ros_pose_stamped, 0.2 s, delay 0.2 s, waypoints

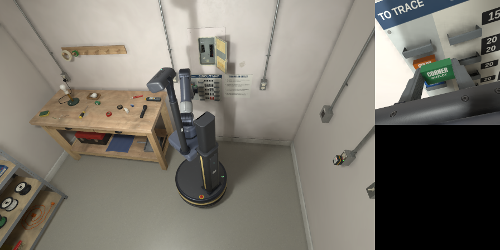R 471 -448 997, 59 -77 -27, -79 -61 0, 49. Base. Camera -884 628 2306, 56 -37 -74, -66 -74 -13
pose: {position: {x: 0.4709, y: -0.4482, z: 0.9972}, orientation: {x: 0.713, y: -0.353, z: 0.544, w: 0.267}}
gripper: {position: 0.0485}
base: {forward: 0.0000, left: 0.0000, turn_left: 0.000}

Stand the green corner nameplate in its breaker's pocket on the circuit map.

pose: {position: {x: 0.4298, y: -0.4831, z: 0.8910}, orientation: {x: 0.709, y: -0.352, z: 0.548, w: 0.270}}
gripper: {position: 0.0399}
